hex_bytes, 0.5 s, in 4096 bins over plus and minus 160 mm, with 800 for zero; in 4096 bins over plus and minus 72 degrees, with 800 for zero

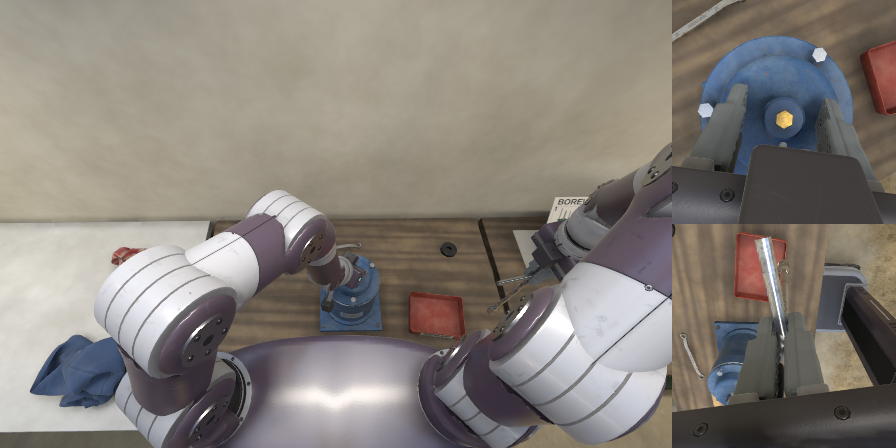R 389 584 262, 0 100 0, 23 0 -97, 9. L 46 808 381, 30 85 44, 82 0 -57, 56. Base. Camera 1064, 0 84 55, 100 0 0

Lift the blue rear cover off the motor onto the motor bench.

7FF8017FF800800800FFF8018057FE800800800D49800800800
